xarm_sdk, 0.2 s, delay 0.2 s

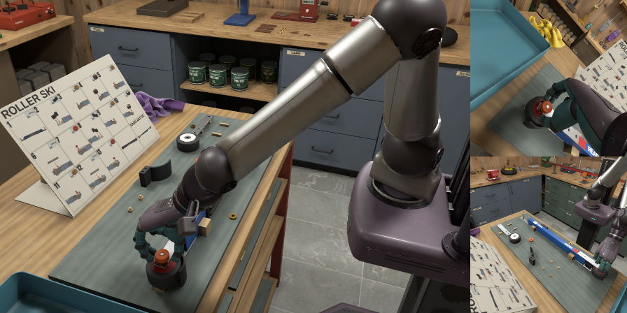R 485 319 88, -1 -1 -100, 99 16 -1, 33, tips 15 23 124, 24 71 125, 6 71 125, -10 40 66, -21 39 60. Base. Camera 176 784 676, 27 -79 -55, -94 -33 1
arm.set_servo_cartesian([485.1, 318.8, 87.6, -179.3, 0.5, 99.4])
arm.set_gripper_position(293)
arm.move_thumb(15.1, 22.6, 124.3)
arm.move_index(24.1, 70.6, 125.2)
arm.move_middle(6.3, 70.9, 125.0)
arm.move_ring(-9.8, 40.3, 66.2)
arm.move_little(-21.5, 38.8, 59.9)
base.move(0.0, 0.0, 0.0)

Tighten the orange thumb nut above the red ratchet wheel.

arm.set_servo_cartesian([485.6, 319.0, 89.1, -179.6, -0.1, 129.2])
arm.move_thumb(15.2, 22.7, 124.3)
arm.move_middle(6.3, 70.7, 125.0)
arm.move_ring(-9.8, 40.2, 66.3)
arm.move_little(-21.2, 38.9, 59.9)
